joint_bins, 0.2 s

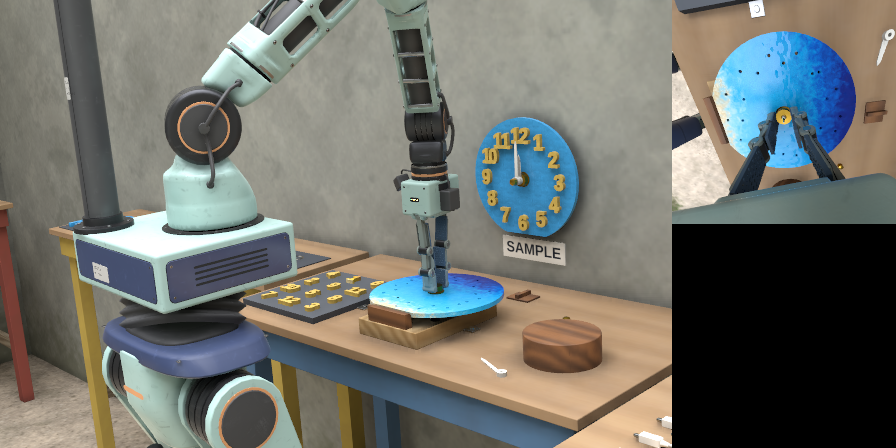R joints 28 45 32 116 -44 32 -65, 461 -13 83, 0 1 -100, 99 17 0, 23. Torso joints 419. Base. Camera -623 -1126 535, 60 77 -21, 77 -63 -8

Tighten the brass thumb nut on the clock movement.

113 122 109 129 152 119 194 32 128 128 128 128
